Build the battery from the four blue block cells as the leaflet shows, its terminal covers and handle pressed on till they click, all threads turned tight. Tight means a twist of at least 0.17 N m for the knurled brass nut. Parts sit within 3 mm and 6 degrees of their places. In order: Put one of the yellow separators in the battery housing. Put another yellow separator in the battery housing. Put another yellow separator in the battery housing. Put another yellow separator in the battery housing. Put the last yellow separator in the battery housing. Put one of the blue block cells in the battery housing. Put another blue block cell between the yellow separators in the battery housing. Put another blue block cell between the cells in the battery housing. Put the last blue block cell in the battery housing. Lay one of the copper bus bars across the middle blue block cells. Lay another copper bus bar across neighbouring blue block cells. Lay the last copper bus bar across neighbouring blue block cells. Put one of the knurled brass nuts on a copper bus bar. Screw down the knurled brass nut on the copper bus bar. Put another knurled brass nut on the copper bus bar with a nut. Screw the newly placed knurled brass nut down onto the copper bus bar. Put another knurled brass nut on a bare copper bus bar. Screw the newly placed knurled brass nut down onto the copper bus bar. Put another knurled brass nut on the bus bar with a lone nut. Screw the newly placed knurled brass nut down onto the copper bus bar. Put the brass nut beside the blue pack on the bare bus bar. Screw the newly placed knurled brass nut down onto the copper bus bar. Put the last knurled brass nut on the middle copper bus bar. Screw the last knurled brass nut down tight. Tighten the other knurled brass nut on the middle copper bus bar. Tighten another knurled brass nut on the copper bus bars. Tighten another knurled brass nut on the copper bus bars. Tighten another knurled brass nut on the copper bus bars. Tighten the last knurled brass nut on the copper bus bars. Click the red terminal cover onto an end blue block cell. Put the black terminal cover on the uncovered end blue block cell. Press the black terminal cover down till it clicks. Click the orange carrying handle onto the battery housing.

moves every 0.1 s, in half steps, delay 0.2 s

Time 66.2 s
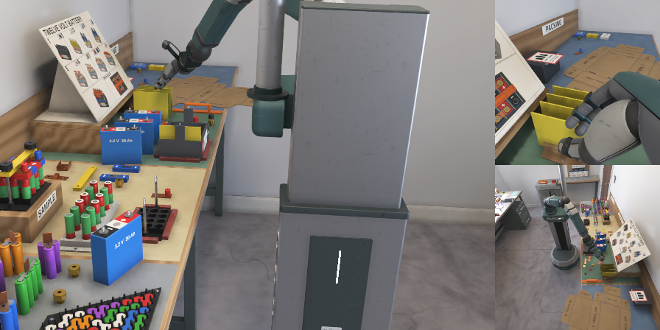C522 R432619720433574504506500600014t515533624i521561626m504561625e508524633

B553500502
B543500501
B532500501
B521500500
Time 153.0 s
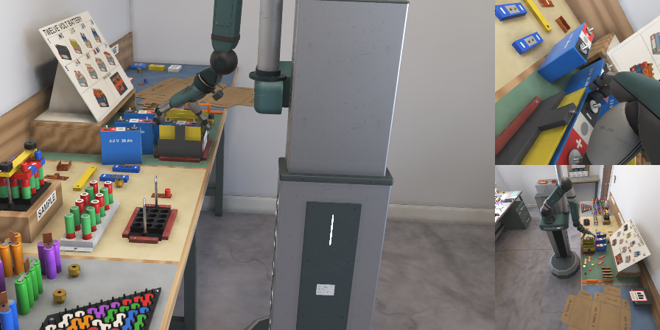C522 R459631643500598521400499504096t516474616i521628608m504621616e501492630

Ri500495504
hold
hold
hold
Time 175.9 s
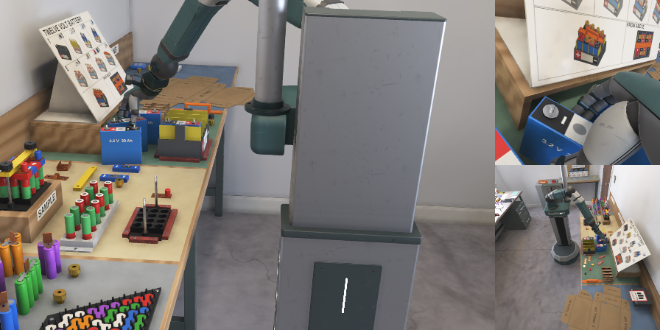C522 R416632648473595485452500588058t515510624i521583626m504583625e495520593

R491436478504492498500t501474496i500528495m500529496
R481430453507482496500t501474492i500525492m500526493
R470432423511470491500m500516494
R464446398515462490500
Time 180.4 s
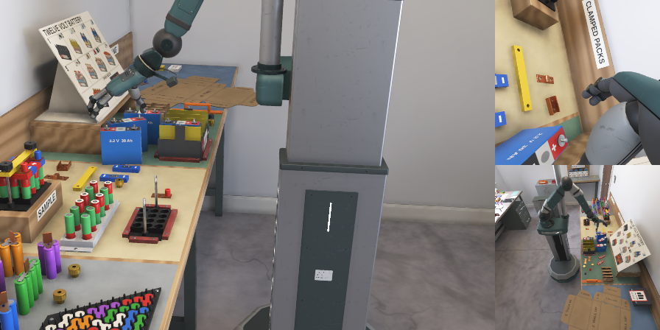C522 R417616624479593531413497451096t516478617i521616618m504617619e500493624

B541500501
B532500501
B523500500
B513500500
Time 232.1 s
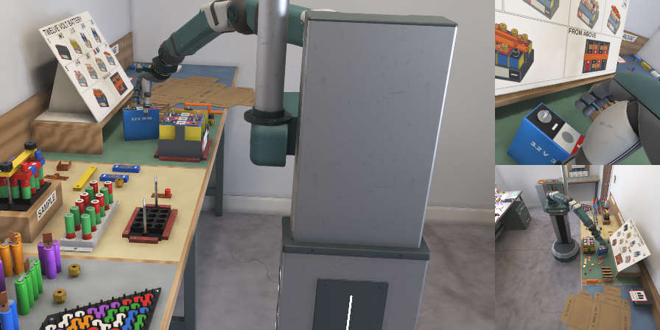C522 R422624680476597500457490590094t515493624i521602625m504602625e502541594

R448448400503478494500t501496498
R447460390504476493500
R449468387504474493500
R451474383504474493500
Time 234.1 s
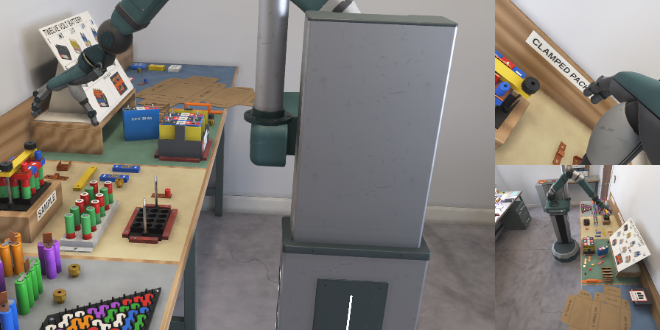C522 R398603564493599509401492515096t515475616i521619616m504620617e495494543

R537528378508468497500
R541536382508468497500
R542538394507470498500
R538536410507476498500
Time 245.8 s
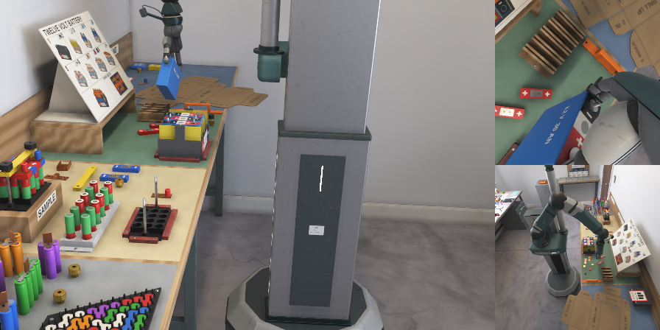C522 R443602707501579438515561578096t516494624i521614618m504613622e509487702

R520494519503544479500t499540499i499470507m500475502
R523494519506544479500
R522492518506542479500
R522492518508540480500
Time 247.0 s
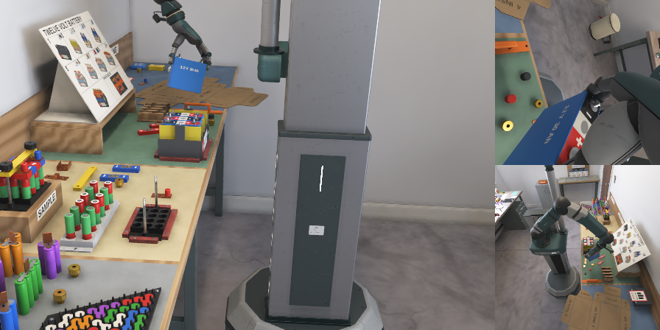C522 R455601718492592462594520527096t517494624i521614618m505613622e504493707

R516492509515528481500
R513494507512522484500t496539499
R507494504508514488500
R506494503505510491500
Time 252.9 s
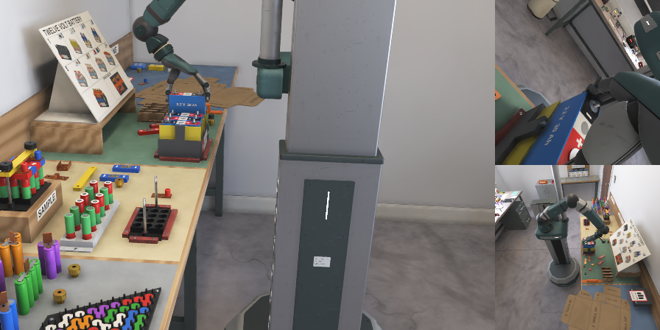C522 R458618674504598482600496497096t515493623i521614619m504612623e491508664

R503536500
R501526499
R500514500
R500504500
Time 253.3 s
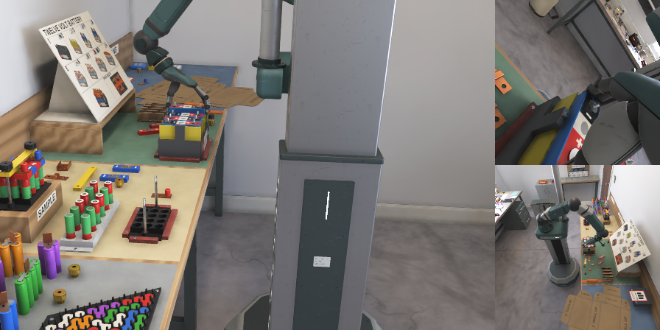C522 R458629674504598482600496497096t515493623i521613619m504612623e488515665

Rt498538500
hold
hold
R501502499t499519502i500486505m500487502
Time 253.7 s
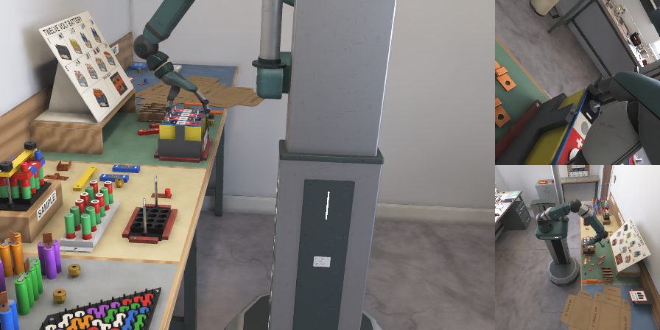C522 R458631674504598482600496496096t515493623i521613619m504612623e487516665

Rt501500500i500500501m500499500
Rt500498500i500502499m500502499
Rt500496500i500502498m500504498
Rt500491498i500509492m500509493
R500500500t503483490i500514488m500510491
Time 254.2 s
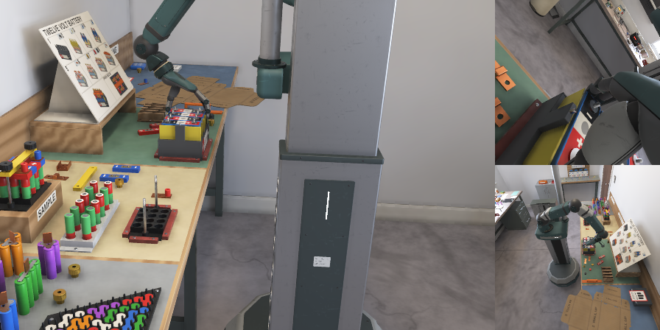C522 R458631674504598482600496496096t515490623i521617618m504614622e487516665

Rt500485490i500510492m500503497
Rt498492493i500501500m500497502
Rt498500499i500494505
Rt500503502i500491507
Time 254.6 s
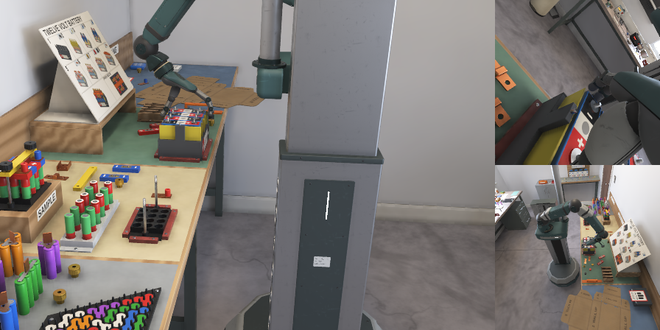C522 R458632674504598482600496497096t517473615i521629607m504623615e487517665

Ri500491507
Rt500502502
Rt500502501
hold
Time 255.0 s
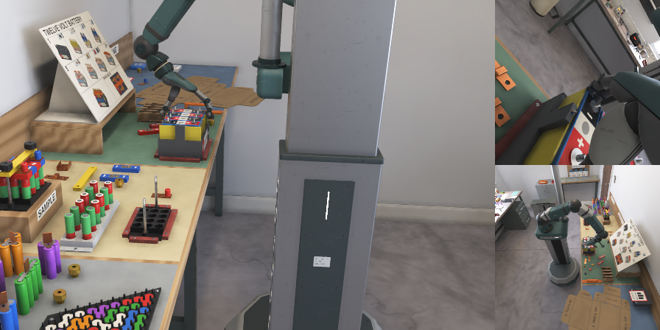C522 R458632674504598482600496497096t515474615i521620614m504619618e487517665

hold
hold
Ri501500500
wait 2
R500482500
R500460500
R500440500
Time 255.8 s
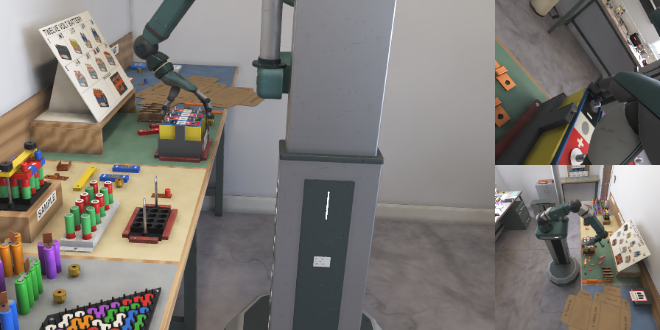C522 R458632674504598482600496497096t515476616i522618616m504619618e487517665

R501430501
R501436501
R500450500500500500500
R501472499
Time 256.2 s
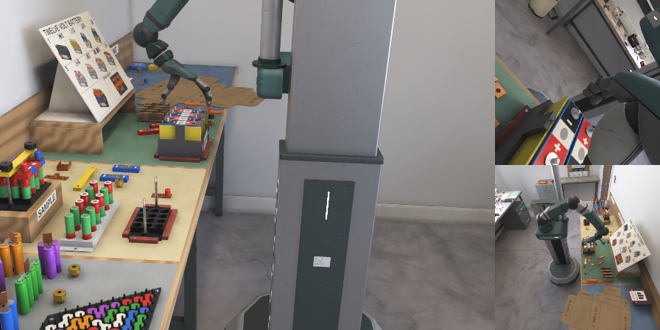C522 R458621674503598482600496497096t515476616i522618617m504619618e490509664

R501490499
hold
hold
hold
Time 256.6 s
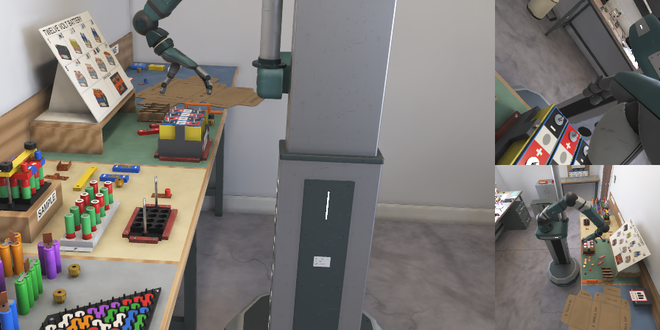C522 R458614674503598482600496497096t515476616i522618617m504619618e493505663

Ri499500500
Rt500501501i498498502m500492501
Rt501504503i497494504m500468501
Rt502508506i496490506m501436480
Rt502510506i496490505m502438459
Rt501508504
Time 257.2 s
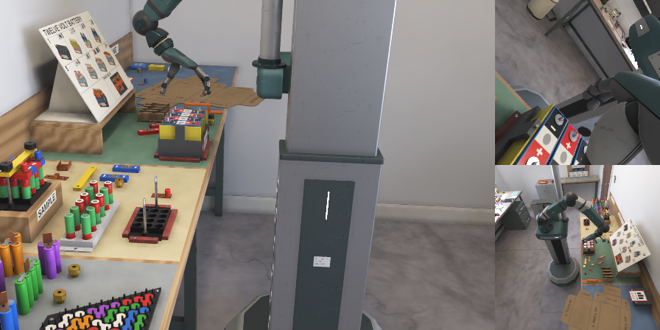C522 R458614674503598482600496497096t515477617i520616618m504606620e493505663

Rt498505502m502488476
Rt498502501
Rm500499495
hold
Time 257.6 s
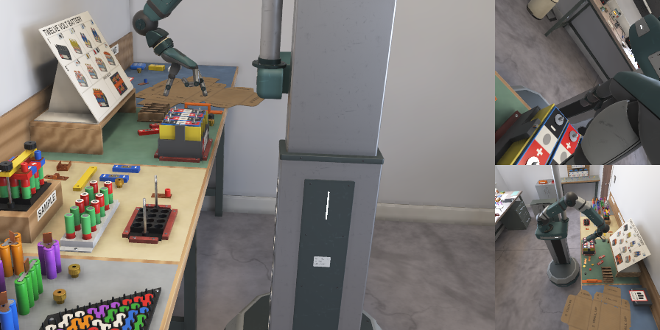C522 R458614674503598482600496497073t516487623i516606623m506544577e493505663

hold
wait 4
R500480500499498501500t500506502i499494502
R497464500496494504500t500517502i499481502
R494466497490486510500
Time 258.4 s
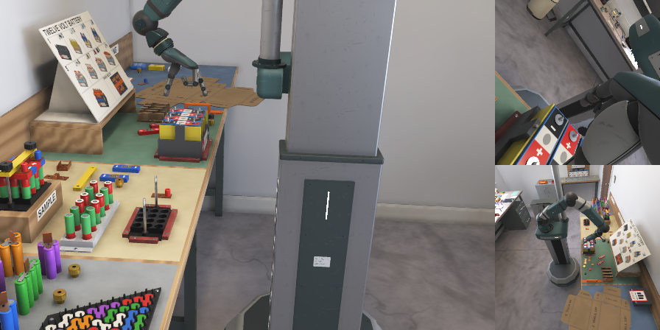C522 R458614674503598482600496497072t515488623i516606623m506544574e493505663

R491482495486476517500
R488492492482470522500t500507499i500490500
R486496492481466523500t500509499i500489500
R486498492481464523500t500510500i500489500
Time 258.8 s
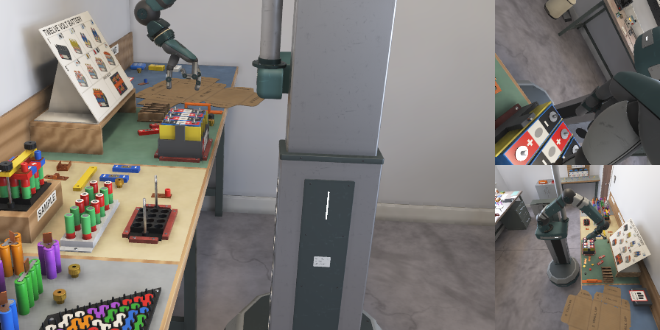C522 R456608673497597474599506509046t515505625i515587625m506544574e496500663

R486500492484462523500t500511500i500495500
R486500492485462525500t500510500i500494500
R484500491487462523500t500499500i500496500
R485500489487460523500t501504499i501490498m500500499
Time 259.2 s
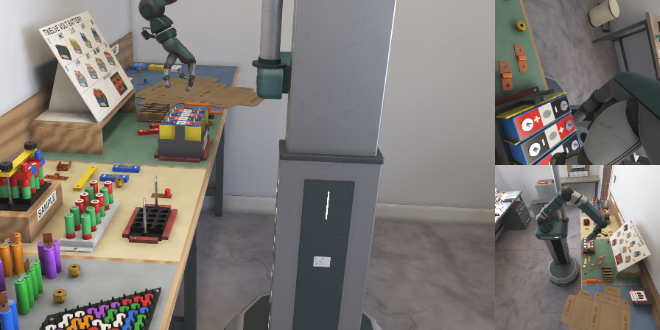C522 R452607671490591460591525533028t515517625i515576626m506543574e500496662

R484500491488460522500t500501500i500497500m501500500
R485502489489460523500t500508499i500494499m500500499
R484500491491460522500t500503500i500503500m500500501
R485500489491458522500t500501500i500503500
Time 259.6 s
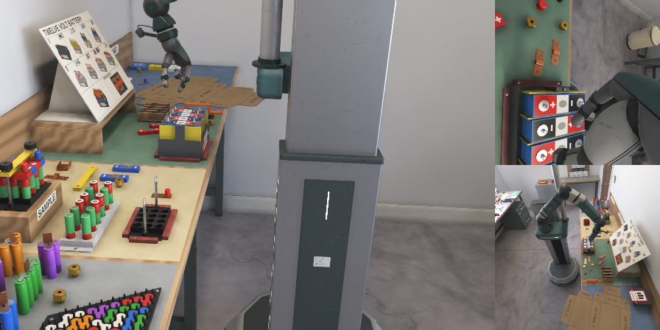C522 R449607668489585448573542554021t515520624i515569625m506543573e502493660

R483500489494456521500
R483500486494456521500
R483500486497456521500
R483500486498456520500
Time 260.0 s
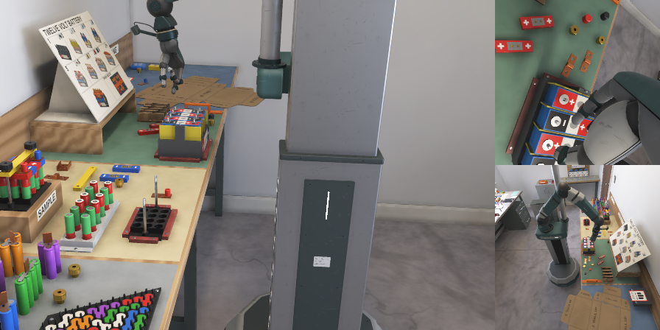C522 R446607666493581441549554568020t515523624i516571625m506543574e504491659

R484500488498456520500
R484500488499454518500
R483498486501454520500
R484498485504454520500
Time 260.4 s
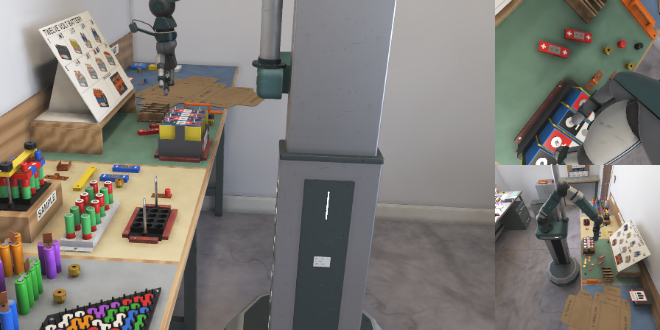C522 R442607662502579438513561578020t515522624i515571625m506543574e506489658

R482498484504454520500
R482500484505454518500
R484500482506454517500
R485498484508454518500
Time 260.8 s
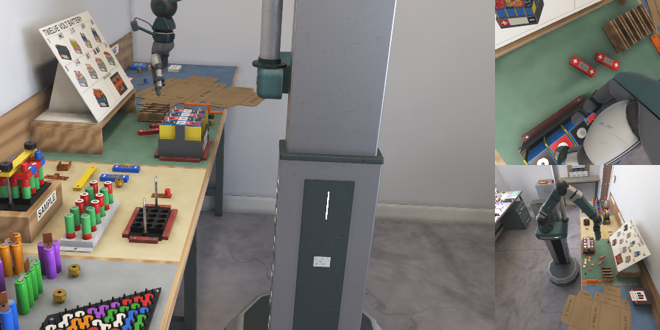C522 R439607659512581442477559578020t515522624i515571625m506543574e507488656

R484498482508452518500
R485498481511452518500
R485498481512454517500
R485498478513454518500
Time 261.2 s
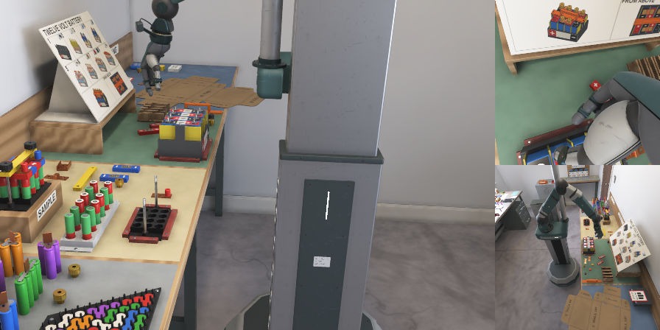C522 R436607657519585451449551569020t515522624i515571625m506543574e507487654

R485498478513454518500
R487498479515452516500
R487498479516454518500
R486498476516454518500
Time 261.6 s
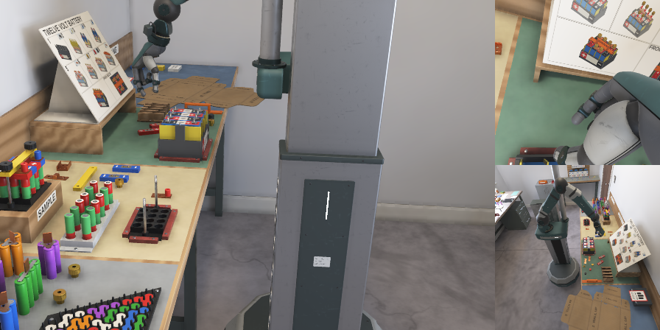C522 R433607653522592468419535548020t515522624i515571625m506543574e508486652

R489500476519454518500
R489500476519454518500
R489498476519456518500
R489500476522458518500
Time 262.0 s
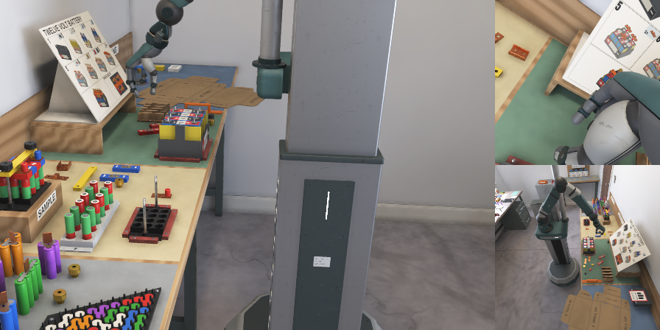C522 R430607649517598488404519521020t515522624i515571625m506543574e509485649

R489504476522458518500
R491510475525458518500
R491512475525458518500
R492516476526458519500
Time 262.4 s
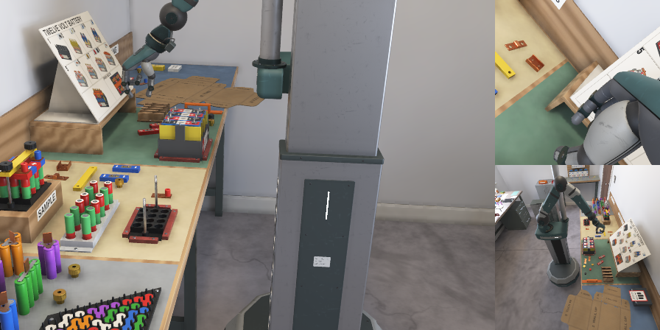C522 R427608645505600508401506492020t515522624i515571625m506543574e509485647

R492520476526460519500
R492526476528462520500
R493530475528462520500
R495534476529462522500
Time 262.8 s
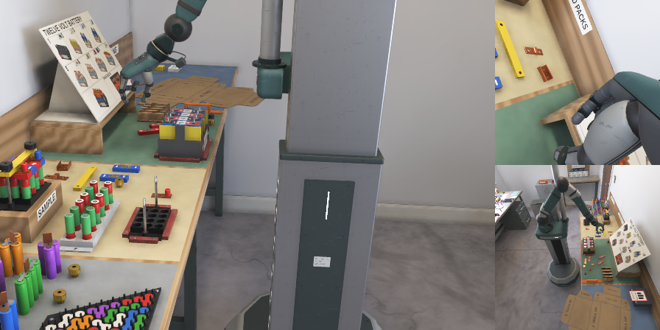C522 R424611641487596525407497462020t515522624i515571625m506543574e506487644

R492536476529464522500
R494538478530466520500
R495538476530468520500
R495534479528470520500
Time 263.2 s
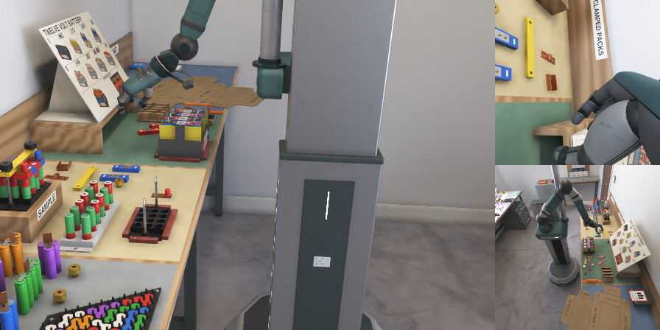C522 R422618637464585538421495438020t515522624i515571625m506543574e501493641

R495530482526476519500
R497522486520482513500
R498516490513488509500
R500508494506494505500
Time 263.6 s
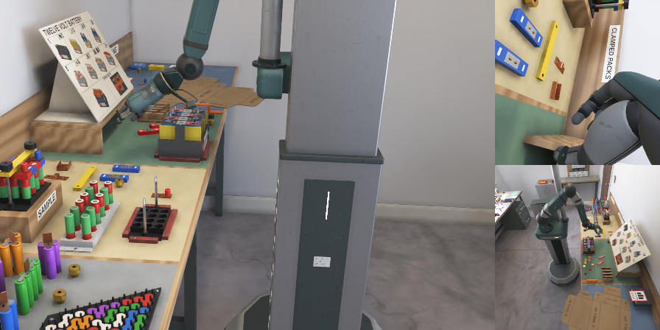C522 R420625633445570545436499423020t515522624i515571625m506543574e494501637

hold
hold
R500500500500500500500
B501500500
B509500500
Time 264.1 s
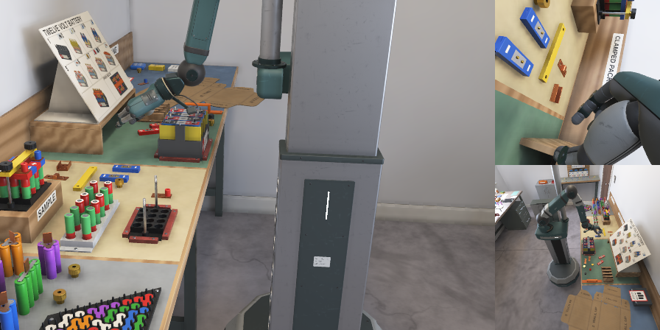C522 R420626632441567546439500421020t515522624i515571625m506543574e492504636

B524500499
B539500499
B550500498
B555500498
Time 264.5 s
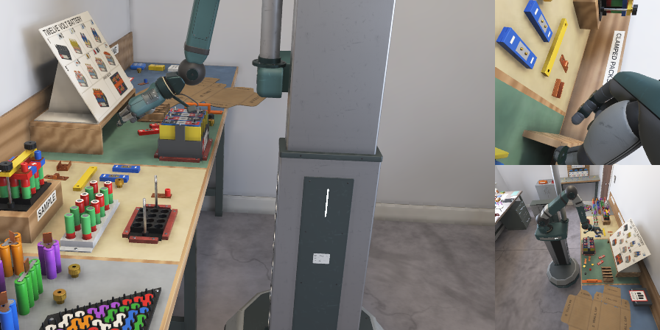C522 R420626638441566546439501421020t515522624i515571625m506543574e492504640

B553500498
B543500498
B529500499
B513500501
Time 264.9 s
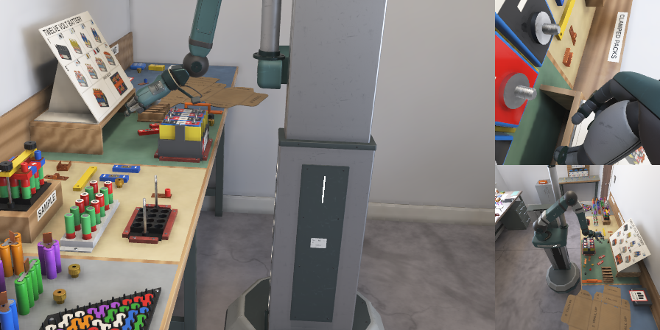C522 R421626662441567546439500421020t515522624i515571625m506543574e493504662

B502500509
B498500525
R501500499 B499500543
R501500499 B500500557
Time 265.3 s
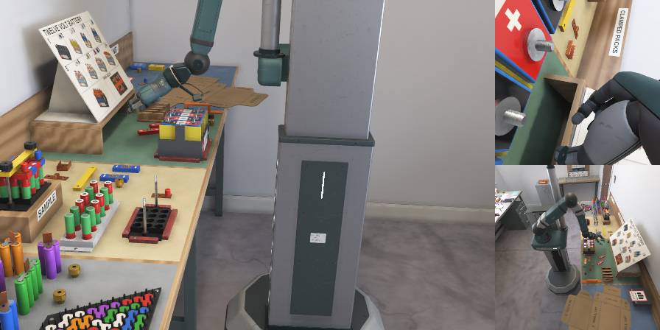C522 R421626664441567545440500420020t515522624i515571625m506543574e494504670

B501500565
B500500569
B500500566
B500500558
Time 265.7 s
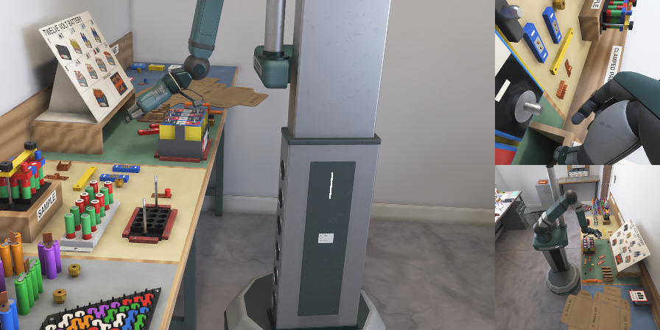C522 R423626640434567534454500411020t515522624i515571625m506543574e494504659

B500500546
B500500529
hold
R500498503
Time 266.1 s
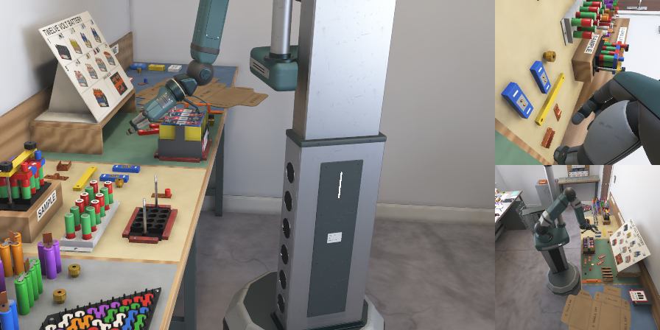C522 R429626619429567524468500405020t515522624i515571625m506543574e496504647

hold
hold
hold
R499500499
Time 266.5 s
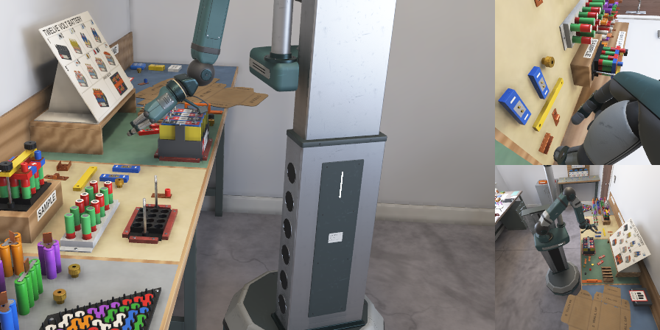C522 R429626618429567523469500405020t515522624i515571625m506543574e496503646

R486506495
R468512487
R445522476
R427530467
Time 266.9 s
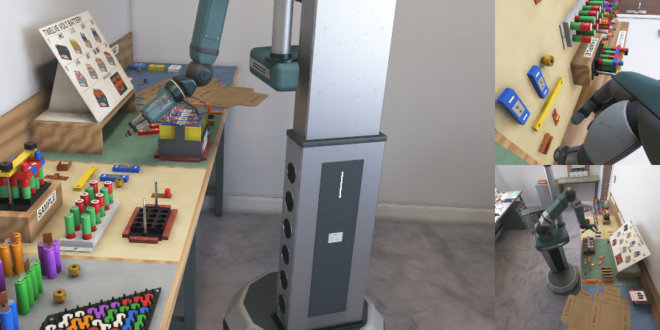C522 R427626617429567523469500405020t515522624i515571625m506543574e495504646

R408540458500500500500
R395544451
R388544450500500500500
R391544450
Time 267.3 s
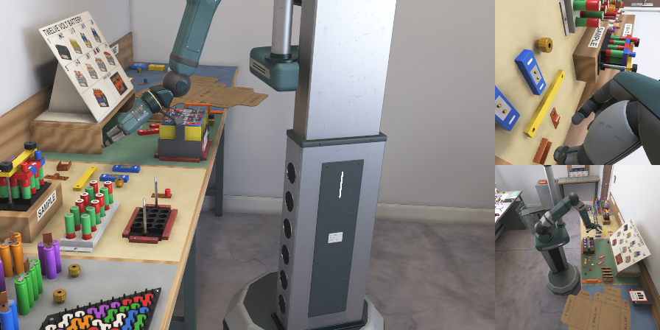C522 R413632611429567524469501405020t515522624i515571625m506543574e490514644

R401540454499500501500
R417534461499500501500
R438524470
R458516477
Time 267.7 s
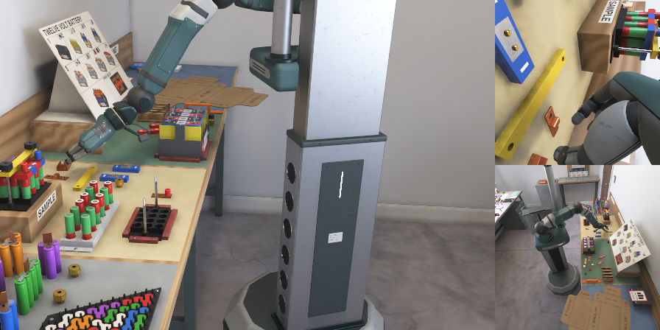C522 R388642600430567525468501405020t515522624i515571625m506543574e483534641

R480508487
hold
hold
hold
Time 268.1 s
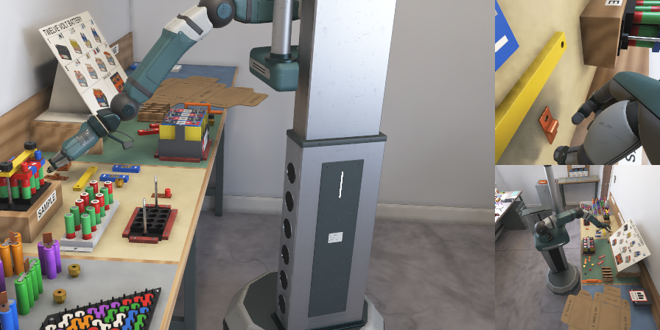C522 R380646597429566525468501405020t515522624i515571625m506543574e482547641

hold
hold
R499500499
hold
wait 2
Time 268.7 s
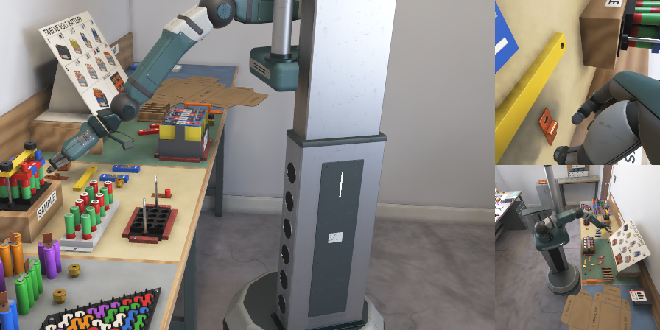C522 R380646596429566524468500405020t515522624i515571625m506543574e482547640

R504510501
R506522503
R504526501
R501522501
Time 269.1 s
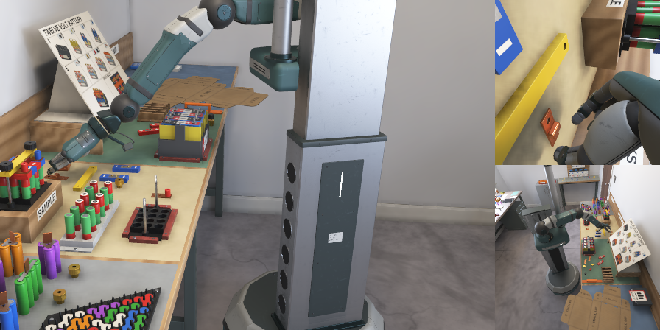C522 R380646596429566524468500405020t515522624i515571625m506543574e482548640

hold
R500504500
hold
hold
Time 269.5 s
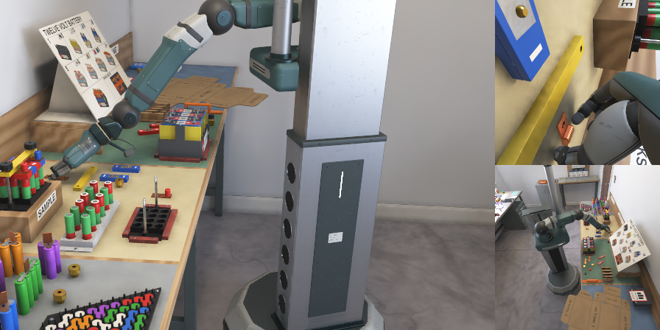C522 R381651597429566524468500405020t515522624i515571625m506543574e482552640

Rt500504500i500496500
hold
Rt500504500
Rt500504500i500496500
hold
